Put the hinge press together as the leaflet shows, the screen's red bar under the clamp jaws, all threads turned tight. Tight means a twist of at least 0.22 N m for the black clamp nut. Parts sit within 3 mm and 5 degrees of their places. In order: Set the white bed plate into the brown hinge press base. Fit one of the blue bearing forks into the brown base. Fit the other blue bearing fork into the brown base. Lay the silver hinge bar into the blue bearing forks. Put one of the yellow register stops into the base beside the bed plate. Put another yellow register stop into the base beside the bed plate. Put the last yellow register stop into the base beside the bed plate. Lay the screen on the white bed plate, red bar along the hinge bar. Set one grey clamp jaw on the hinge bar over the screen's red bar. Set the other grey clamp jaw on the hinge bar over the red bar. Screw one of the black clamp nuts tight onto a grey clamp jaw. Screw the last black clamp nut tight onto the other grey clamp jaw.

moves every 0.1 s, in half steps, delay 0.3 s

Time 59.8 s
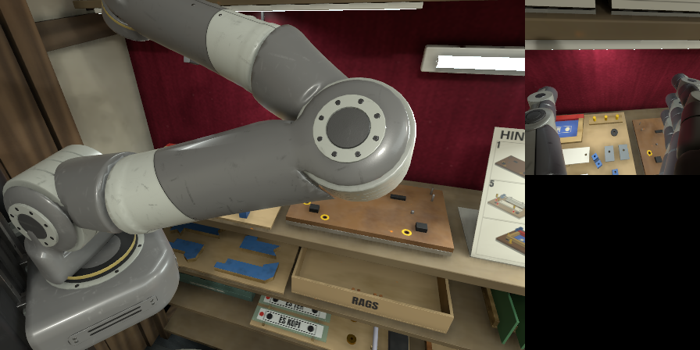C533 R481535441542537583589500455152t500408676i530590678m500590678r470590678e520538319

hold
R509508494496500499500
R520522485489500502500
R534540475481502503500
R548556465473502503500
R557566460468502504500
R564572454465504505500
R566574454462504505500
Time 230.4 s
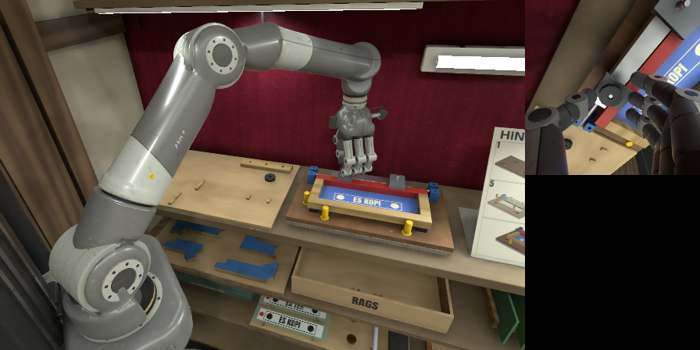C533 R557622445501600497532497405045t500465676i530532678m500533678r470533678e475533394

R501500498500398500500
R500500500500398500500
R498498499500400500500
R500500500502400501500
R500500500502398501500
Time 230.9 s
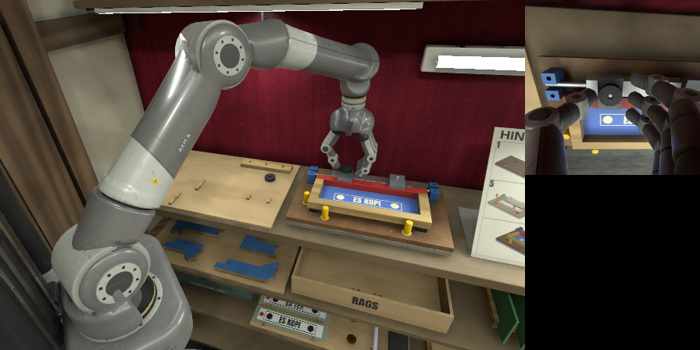C533 R557622445503600499597497474045t500465676i530532678m500533678r470533678e478530388

R501500498500398500500
R500500500500400500500
R500500500500400500500
R500500500500398500500
R500500500500400500500
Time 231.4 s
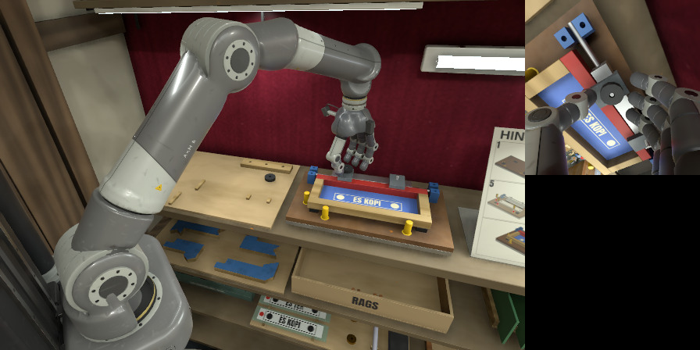C533 R557622445502600502575497566045t500465676i530532678m500533678r470533678e482529382

R500500500500402500500
R500500500500404500500
R500500500500404500500
R500500500500404500500
R500500500500404500500
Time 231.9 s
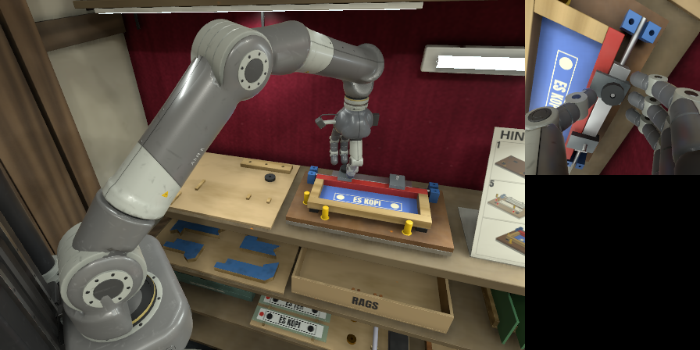C533 R557622445499600503479497598045t500465676i530532678m500533678r470533678e488531376

R501500498500404500500t500501500r500499500
R501502498500404500500t500505499i500498500m500498500r500497500
R503504500500422500500t500505500i500495500m500496500r500495500
R502502501500462500500t500505500r500495500
Rt500504500i500495500m500496500r500495500
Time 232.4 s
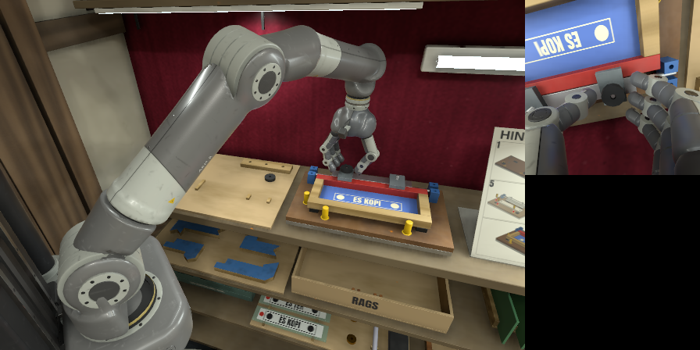C533 R557622445497600502413497550044t500465676i530532678m500533678r470532678e492533374

R501500498500500500500m500496500
Rt500501500i500499500m500500501r500499500
R500500500t500504499i500498500m500498500r500498500
Rt500507498i500497499m500497499r500497499
Rt500510497i500495499m500495499r500495499
Rt500509497m500495498
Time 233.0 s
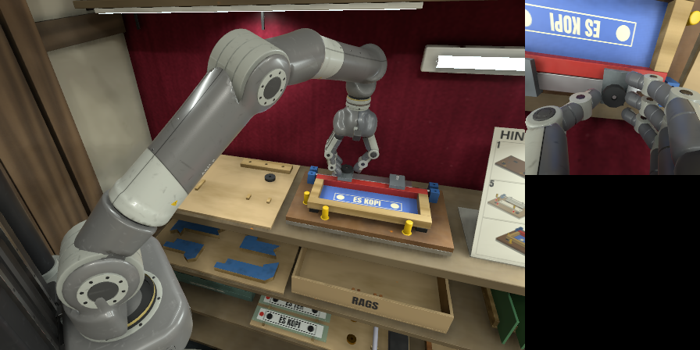C533 R557622445497600501403497525034t500471676i530526678m500529678r470526678e493534374

Rt500509498i500496499m500493499r500495499
R498500499500518500500i500497499m500492498
R500500497500554500500i500497499
R500500497500580500500m500490498r500498500
R498500499500588500500
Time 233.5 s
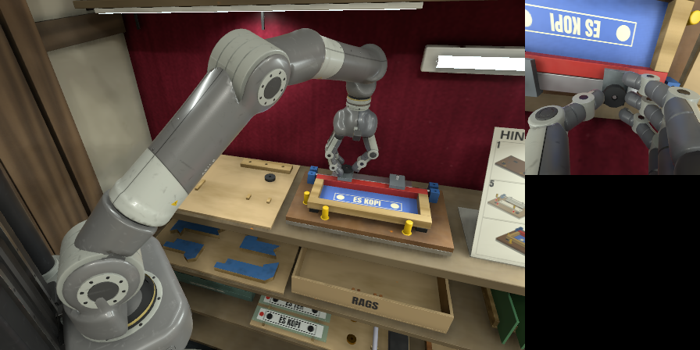C533 R557622445497600501404497527029t500477674i530521677m500529678r470520677e493534374

R497500498500590500500t500505498m500492498
R497500498500592500500t500504499i500500501m500492499r500501500
R497500500500590500500t500503499i500501501m500493498
R497500500500590500500t500502500i500502501m500494499r500502501
R497500500500590500500t500501500r500502501
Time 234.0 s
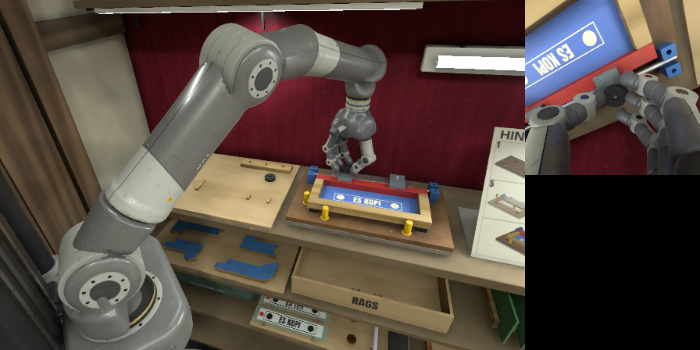C533 R557622445498600503451497587029t500477675i530519676m500529678r470518677e489531375

R497500500500590500500t500501500i500502501m500495499
R497500500500590500500t500501500r500502500
R497500500500590500500t500501500m500496499
R497500500500572500500t500499500i500501500
R498500499500536500500i500501500
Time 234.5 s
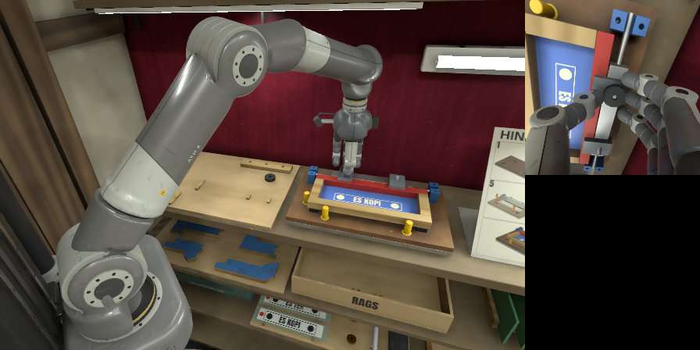C533 R556622445501600503526497596030t500476675i530521677m500529679r470520678e485529378

Rr500501500
Rt500502500m500495499
Rt500504499i500499500m500494499r500499500
Rt500502499m500497499r500499500
R501500498t500499500i500499500m500499500
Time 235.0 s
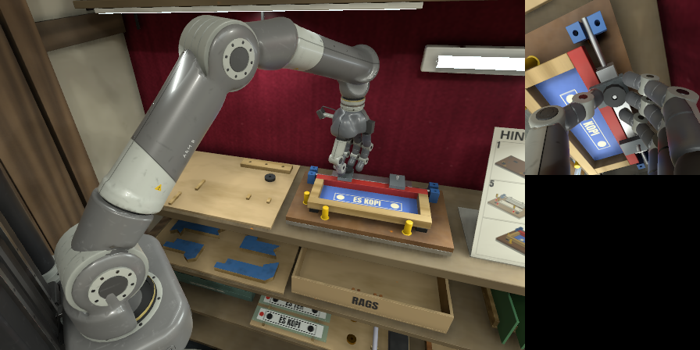C533 R556622445502600503570497571030t500476675i530522678m500529679r470521677e482528381

Rt500497500i500502500m500501500r500502500
Rt500496500i500504500m500503500r500504500
Rt500495500i500505500m500504500r500505500
Ri500504500r500504500
Rt500497500i500504500m500501499r500504500
Rt500498500i500503500m500497499r500503500
R500500503t500495500i500506500m500500499r500506500
R502500504
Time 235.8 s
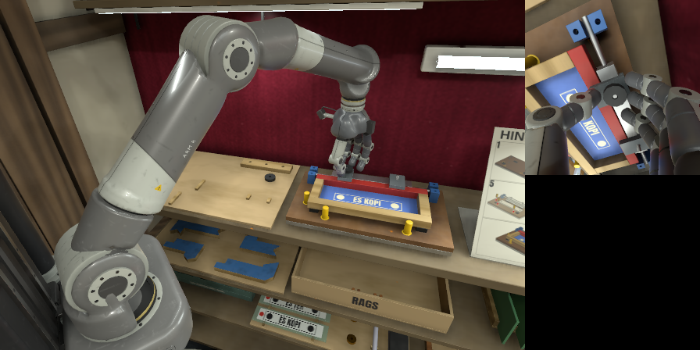C533 R556622445502600502570497571039t500470675i530526678m500533679r470526677e482528381

R504498505500486500500m500501500
R502496504500456500500
R502498501500432500500t500501500i500499500
R501502498500426500500t500505499i500497500m500498500r500498500
R500502497500440500500t500504500i500495500m500496500r500496500
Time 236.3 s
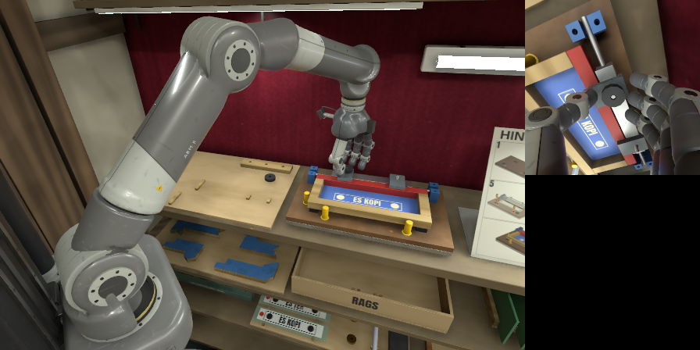C533 R556622446502600502567497574043t500466676i530532678m500532678r470532678e483529381

R500502497500470500500t500504500m500496500
R498500499t500503500i500495500m500496500r500496500
R500500500500500500500t500503500i500497500m500496500r500496500
Ri500499500m500499500r500499500
R500500500t500506498i500498499m500497499r500498499
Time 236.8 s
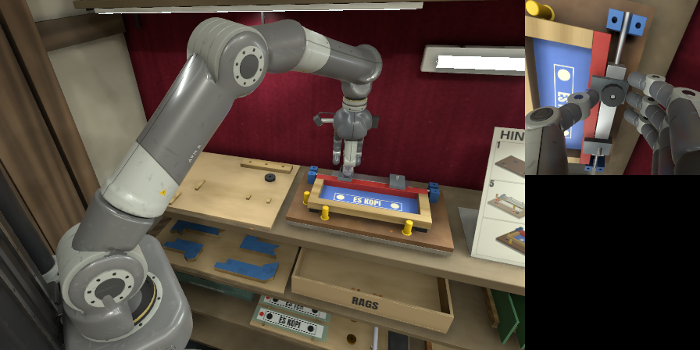C533 R556622445500600503519497598037t500469675i530529678m500530678r470529678e485530378

Rt500510497i500496499m500495499r500497499
hold
Rt500509498i500496500m500494499r500496500
Ri500497499m500492498
R499500502500520500500t500508498i500497499r500497500
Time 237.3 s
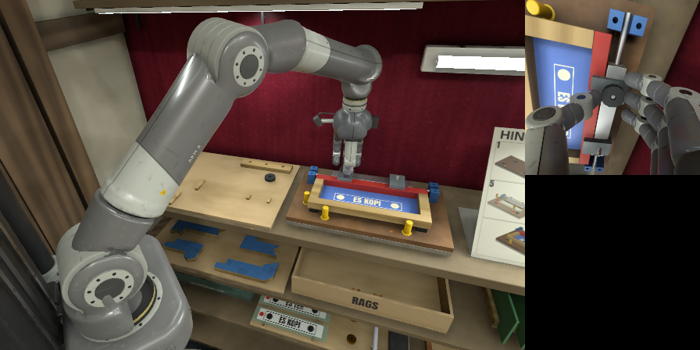C533 R556622445500600503519497598031t500473675i530524677m500528678r470525677e485530378

R497500500500560500500t500509498m500491498
R497500500500588500500i500498500r500498500
R497500500500598500500m500490498
R497500500500598500500
R499500502500598500500i500499500m500488497
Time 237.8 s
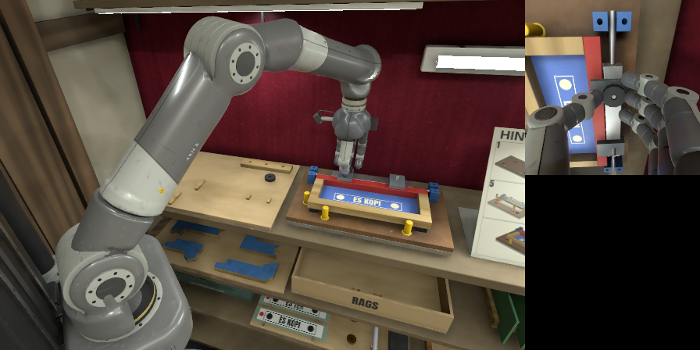C533 R556622445501600503548497588030t500475675i530520676m500528678r470521677e484529379

R500500500500590500500i500499500r500499500
R500500500500554500500t500507498
Rm500490498
Rt500506498i500501500m500491498r500501500
Rt500505498
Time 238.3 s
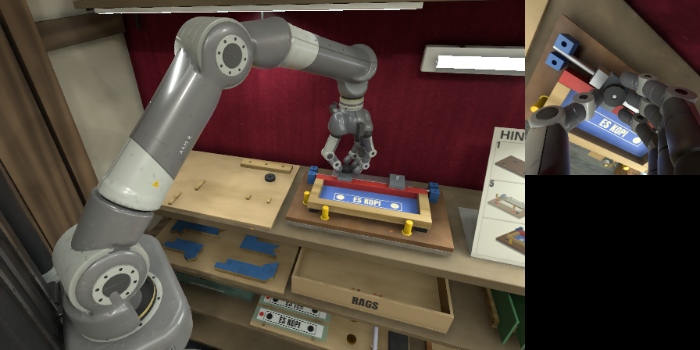C533 R556622446503600501598497520030t500475675i530518676m500529678r470520677e479529384

Rt500504499i500502501m500492498
Rm500490498
Rt500505499i500500501
Rt500503499i500499500m500494499
Rt500501500m500499500
R501502498t500499500i500501499m500502500r500501500
Rt500497500i500503500m500503500r500503500
Rt500496500i500505500m500504500r500505500
hold
Rm500501500
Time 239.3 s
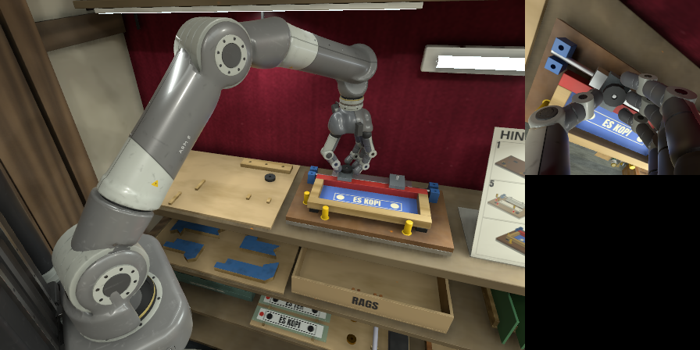C533 R556622445503600501598497517034t500473676i530520677m500531679r470521677e479529385

Rt500498500i500504501m500497500r500503501
R502498501t500495500i500508501m500500499r500506501
R503498502m500500499r500506501
R503502502500502500500
R502504501501506498500
R499504502501508496500t500502500i500499500m500499500r500499500
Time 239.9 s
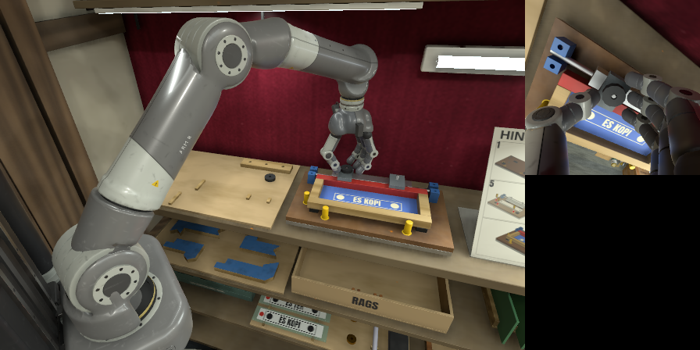C533 R556622446503600501598497517040t500468676i530528678m500532679r470528678e479529385

R497502500t500509498i500495499m500495499r500496499
Rt500503500i500499500m500499500r500499500
Rt500511497i500494499m500494499r500494499
Rt500498501i500498501m500496501r500497501
Rt500505499i500498500m500497500r500498500
